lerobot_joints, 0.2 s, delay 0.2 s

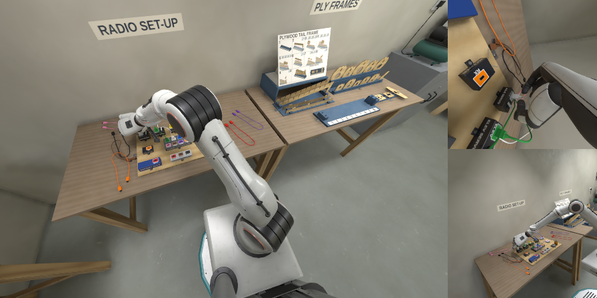R joints -32 40 87 -91 -20 31, 717 476 68, 67 6 -74, -10 99 -1, 8, tips 24 45 154, 25 88 156, 9 62 100, -14 59 90, -31 57 80. Torso joints 508. Base. Camera 13 140 714, 57 -15 -81, -25 -97 0
{"j1.pos": -32.5, "j2.pos": 39.9, "j3.pos": 86.9, "j4.pos": -90.8, "j5.pos": -20.0, "j6.pos": 31.3, "grip.pos": 6, "thumb_x.pos": 24.5, "thumb_y.pos": 45.4, "thumb_z.pos": 154.3, "index_x.pos": 25.0, "index_y.pos": 88.3, "index_z.pos": 156.4, "middle_x.pos": 8.8, "middle_y.pos": 62.2, "middle_z.pos": 99.7, "ring_x.pos": -14.3, "ring_y.pos": 58.8, "ring_z.pos": 90.0, "little_x.pos": -31.1, "little_y.pos": 56.9, "little_z.pos": 80.4, "t1.pos": 507.8, "forward.pos": 0.0, "left.pos": 0.0, "turn_left.pos": 0.0}

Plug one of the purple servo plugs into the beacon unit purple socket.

{"j1.pos": -32.9, "j2.pos": 38.2, "j3.pos": 89.1, "j4.pos": -89.1, "j5.pos": -19.5, "j6.pos": 29.6, "grip.pos": 6, "thumb_x.pos": 24.6, "thumb_y.pos": 45.6, "thumb_z.pos": 154.4, "index_x.pos": 25.0, "index_y.pos": 87.6, "index_z.pos": 156.7, "middle_x.pos": 8.9, "middle_y.pos": 62.0, "middle_z.pos": 104.5, "ring_x.pos": -14.1, "ring_y.pos": 57.7, "ring_z.pos": 93.0, "little_x.pos": -30.1, "little_y.pos": 56.7, "little_z.pos": 83.7, "t1.pos": 507.8, "forward.pos": 0.0, "left.pos": 0.0, "turn_left.pos": 0.0}
